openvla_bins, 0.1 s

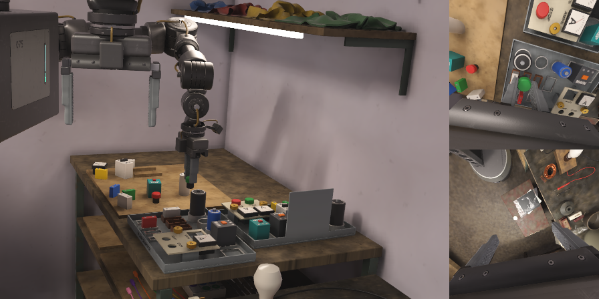R -170 -49 865, -6 97 25, 98 2 18, 110. L -95 77 1626, -7 97 25, 44 26 -86, 25. Camera 628, 7 -97 -25

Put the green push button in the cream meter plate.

128 128 128 128 128 128 255 124 133 108 127 141 131 34
